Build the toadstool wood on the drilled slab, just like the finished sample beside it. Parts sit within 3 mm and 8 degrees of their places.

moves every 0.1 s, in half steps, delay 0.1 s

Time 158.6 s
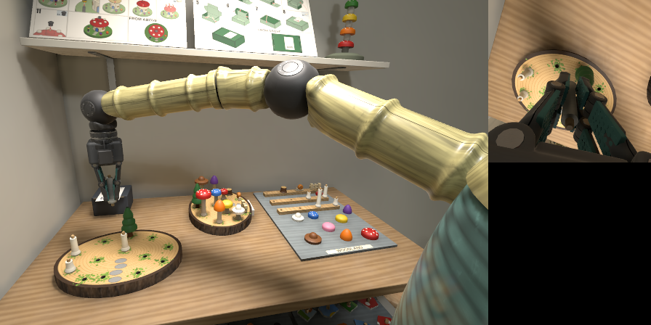C517 R408577414501600500591499542012e522502382

R474588485e472556497
R488582494
R494566498
R498546498
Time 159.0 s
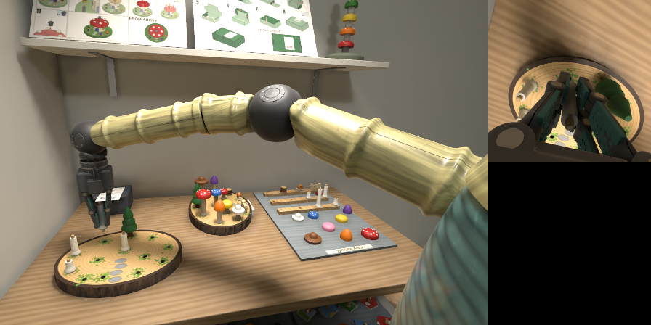C517 R404594412500600500591500542012e518513381

R500522498
R502506500
hold
hold
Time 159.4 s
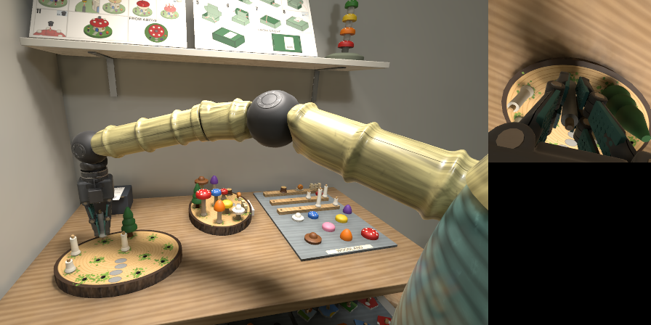C517 R404597411500600500591500542012e517514381

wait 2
R500502500
R502508500
R502512500
R500514500
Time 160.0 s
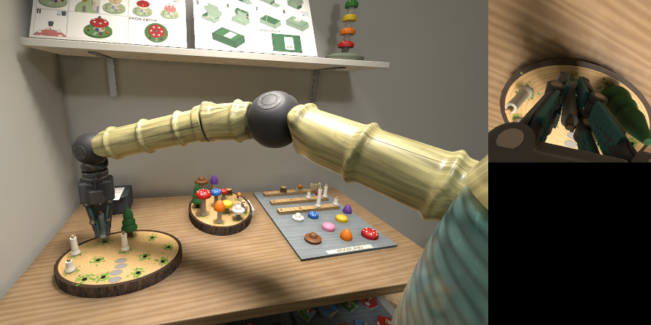C517 R404599412500600500591500542012e518515382

R500520498
R500524498
R500516500
hold
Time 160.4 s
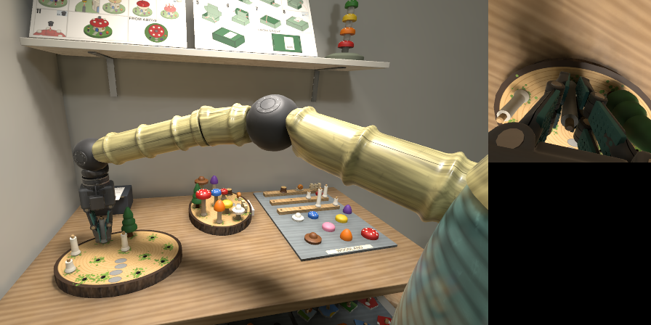C517 R404602411500600500591500542012e517516382

hold
R500506500500500500532
hold
hold
hold
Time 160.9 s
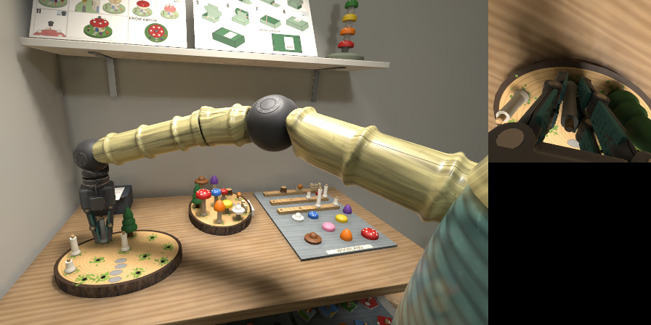C517 R404603411500600500591500542037e517517382

hold
hold
R500488502
R500468502
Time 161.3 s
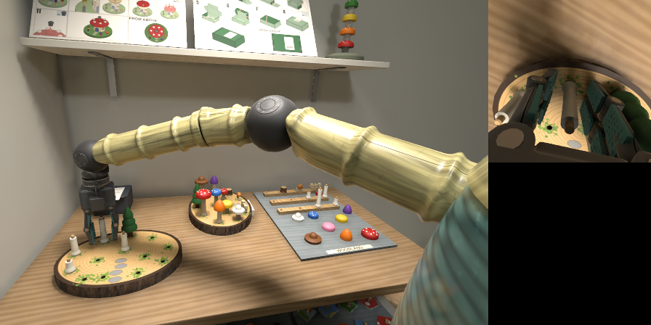C517 R404603411500600500591500542044e517517382

R500442500e506474498
R500422498e508468498
R504408502
R508400504
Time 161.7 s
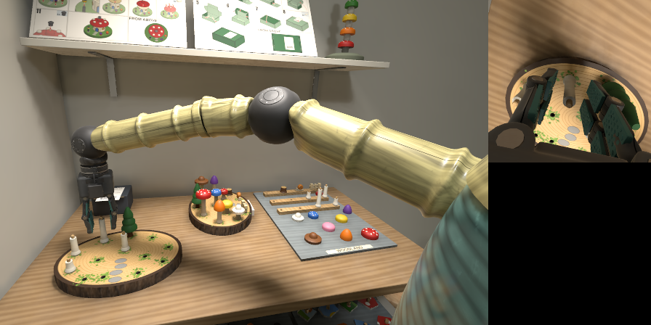C517 R404592412500600500591500542044e518511381

R522402515
R543416531e542452519
R565438548e559458536
R579466556e571464544
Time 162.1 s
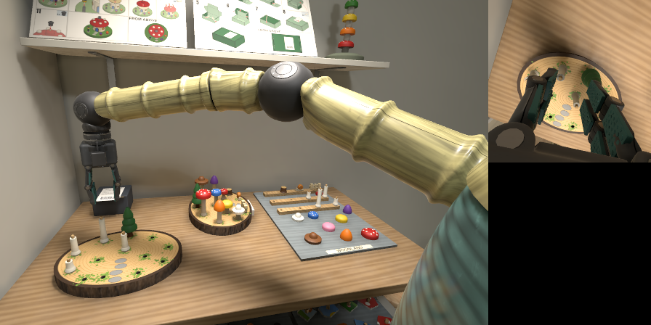C517 R411569416500600501591500542044e528497384

R584488560e575472546
R584504560e575482546
R584512562e573488544
R586514564e571492540
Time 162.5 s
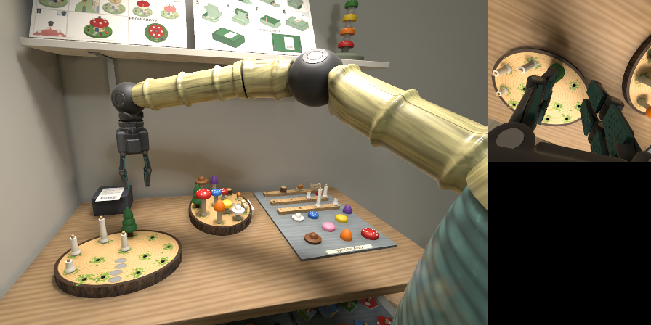C517 R429568430500600500591500542044e545492395

R586514562e571494536
R586514560e571496534
R586514560e569500534
R586516562e567502530
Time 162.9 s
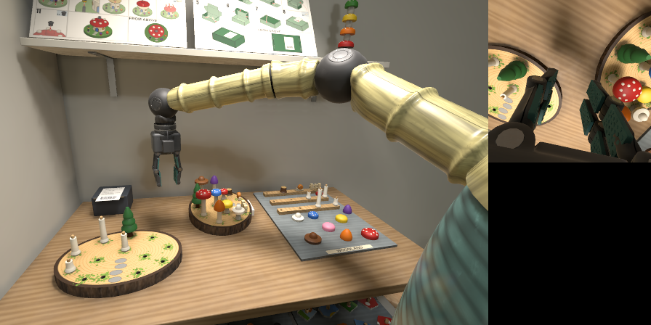C517 R448571444500600500591500542044e561491402

R584516562e565504526
R584514560e565504524
R584514560e565506522
R586514562e561510522
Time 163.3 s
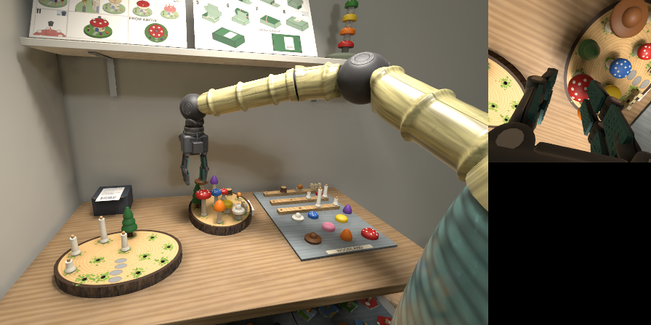C517 R467574457499600500591500542044e576492408

R586516562e560512520
R586514562e560512518
R584514560e556512515
R584514560e554514513
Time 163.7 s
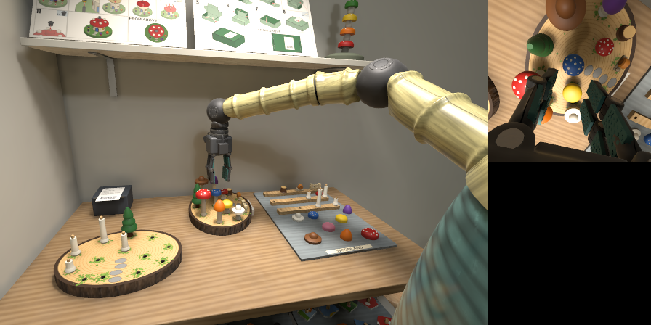C517 R486578471500600500591500542044e589495412

R586516562e552516513
R586516562e550516511
R586514562e548516509
R584514560e544520509
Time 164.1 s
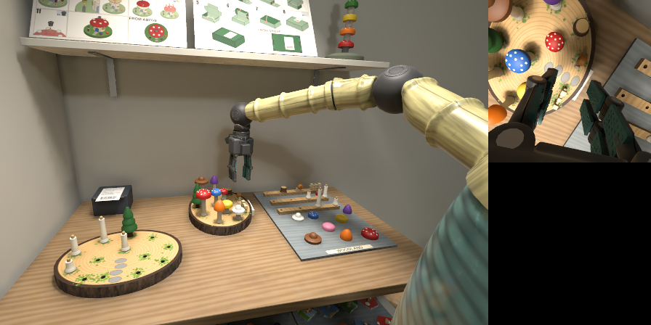C517 R505581485500600500591500542044e601499415

R584516560e542522509
R586516560e540522509
R584514560e534522509
R584516562e530524507
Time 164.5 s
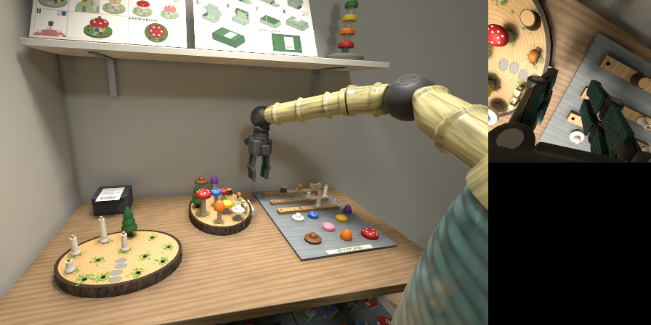C517 R522584497500600500591500542044e608502416

R584518560e528526507
R584520560e526530507
R579526556e516532508
R567534548e510532508
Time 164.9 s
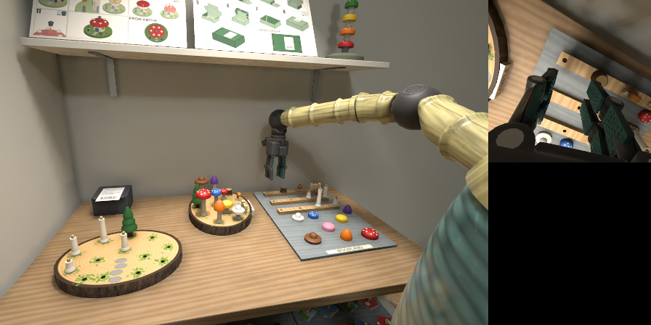C517 R543589512500600500591501542044e615510418

R543538531e506530508
R518538512e502524506
R502526502
R498510498
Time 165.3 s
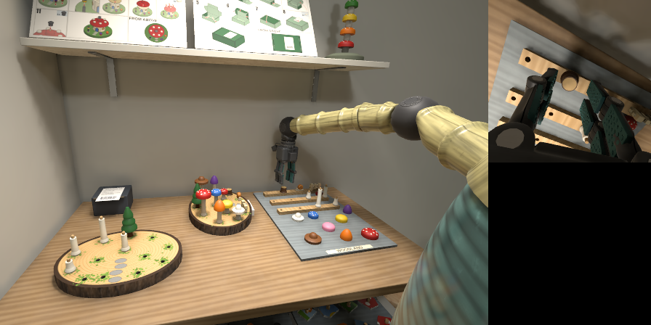C517 R551597518500600500591501542044e615515419

hold
hold
hold
R498516500
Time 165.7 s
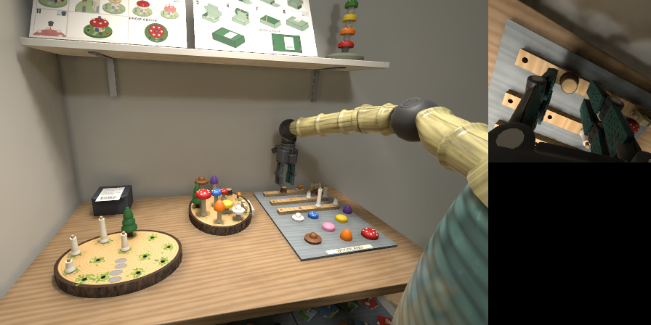C517 R551598518500600500591500542044e615516419

R498532500
R498536498
R500526498
R500514498
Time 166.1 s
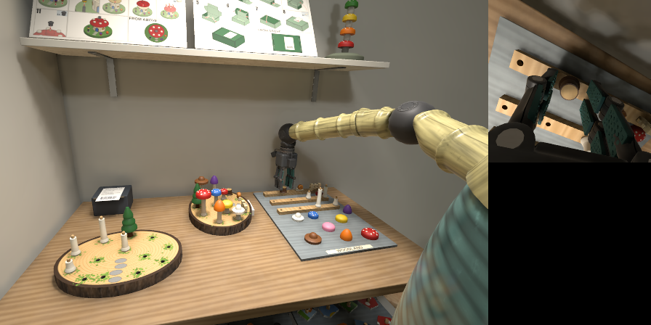C517 R551604518500600500591500542044e615519420

hold
hold
hold
R500498500500500500460
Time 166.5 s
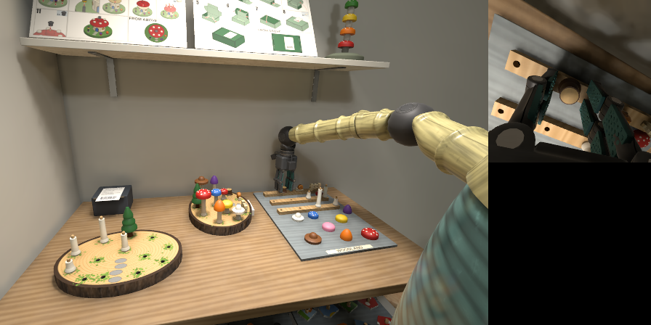C517 R551606518500600500591500542044e615519420

R500498500500500500460
R498498498500500500460
R498498498500500500474
hold
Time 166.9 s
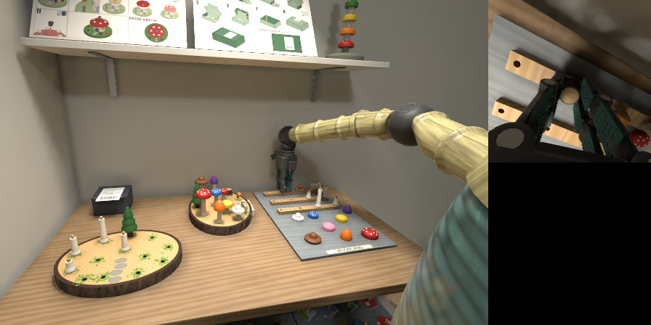C517 R551605518500600500591500542024e615519420

hold
R500490500
R500472500
R498448496e506478496
R494426492e506468494
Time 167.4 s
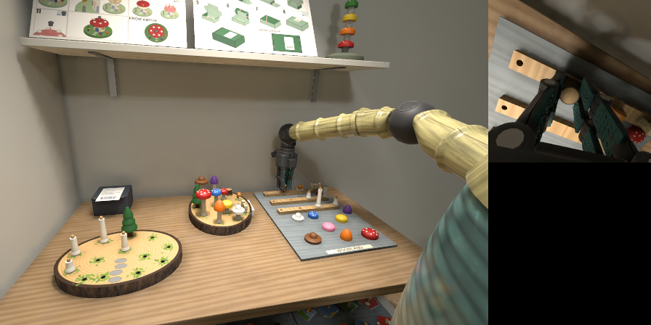C517 R551600518500600500591500542024e615516419

R486412484e506456490
R475408469e506444486
R461418451e510444484
R448436435e510450484
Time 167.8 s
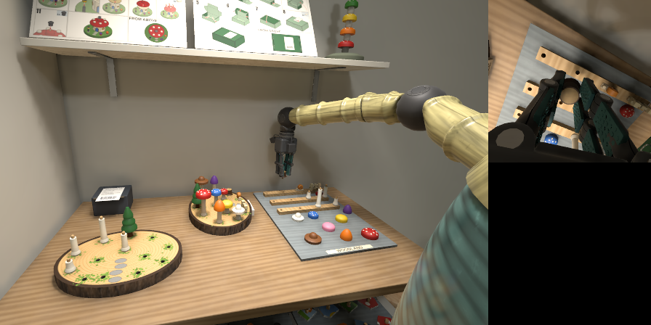C517 R546581511500600501591500542024e618505416

R440460424e506456486
R436478418e504460486
R434492416498500500500e498470490
R432498414e492476492
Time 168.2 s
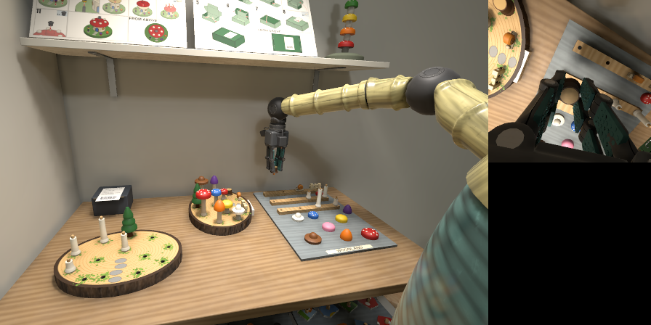C517 R532575494500600501591500542023e619496413

R432500414e488476492
R432502414e484476492
R432502416e478478493
R432500414e476478491
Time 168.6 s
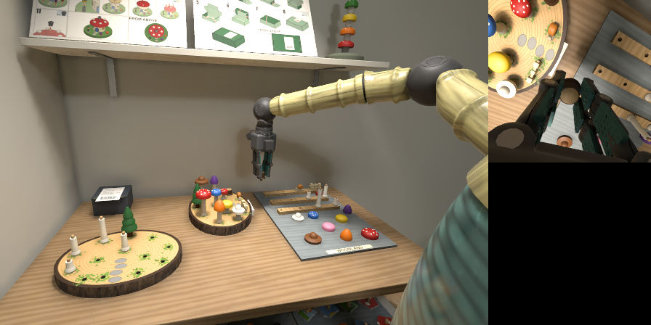C517 R518576475500600500591500542023e615490411

R432502414e472480491
R432502414e468482493
R432500416e464482493
R434500416e460480491
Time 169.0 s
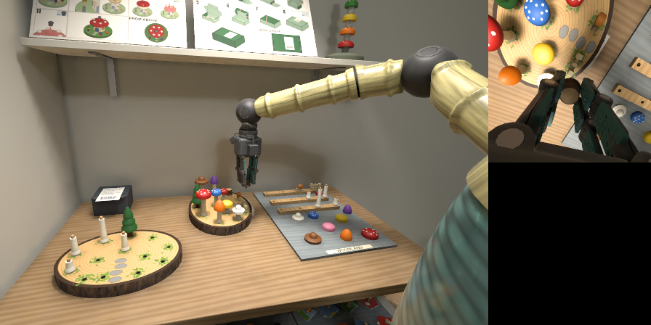C517 R503576457500600500591500542023e608485409

R434502414e458480489
R434500414e454482489
R432500416e452484489
R432500416e448486489
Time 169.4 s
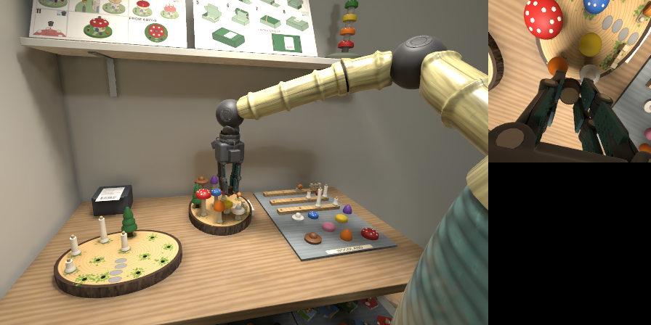C517 R488576438500600500591500542023e598481407

R434502416e446486487
R434502414e444486485
R432500414e440486482
R434500416e438488480
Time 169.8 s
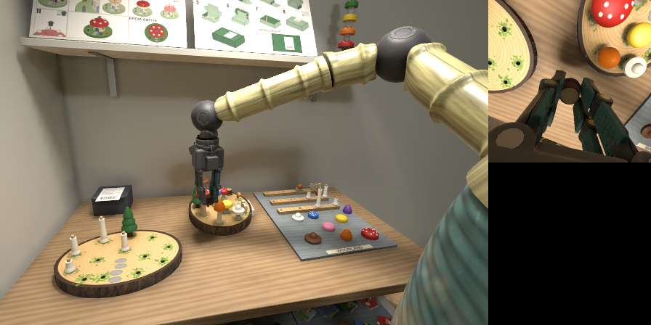C517 R474577419500600500591500542023e585478403

R434506416e436492480
R434514416e434496480
R438528420e432504480
R444546427e432514484
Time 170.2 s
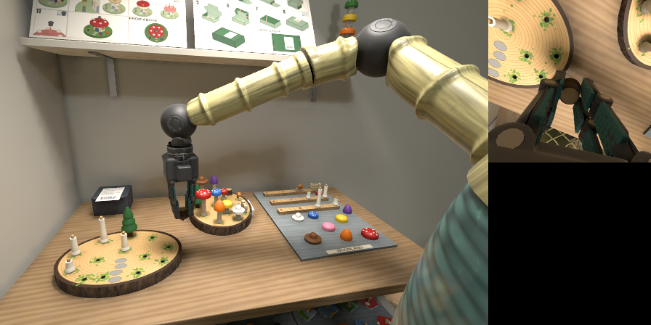C517 R459580401500600500591499542023e570477398

R453562443e440524490
R469572463e452530499
R485568480e468532505
R496552492e482524506
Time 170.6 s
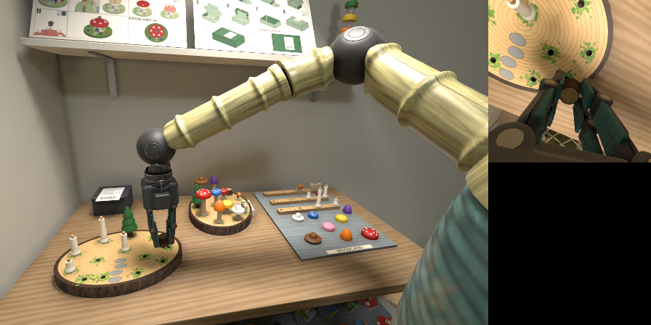C517 R452595392500600500591500542023e559483397

R500530498e492516504
R500510500
R500500500
hold
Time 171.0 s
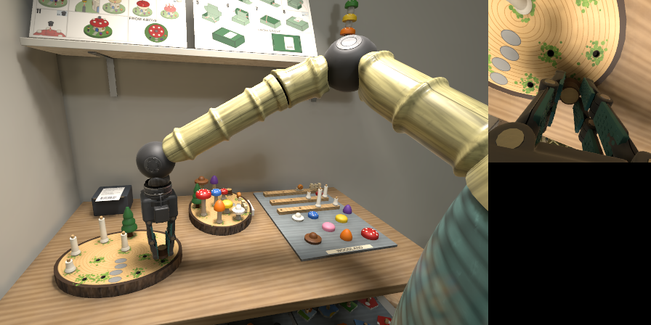C517 R452599392500600500591500542023e558485398

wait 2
R500506500
R500510500
R500514500
R500516500
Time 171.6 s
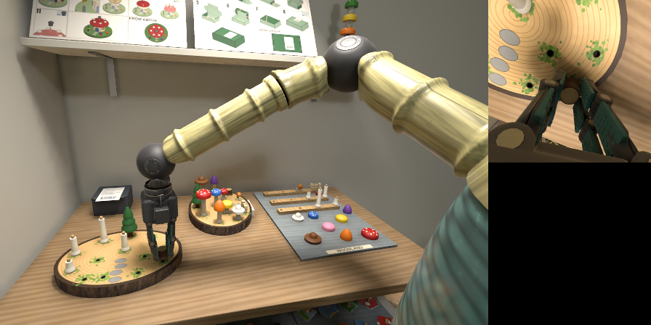C517 R452600392500600500591500542023e557486398

R500520498
R500524500
hold
R500504500
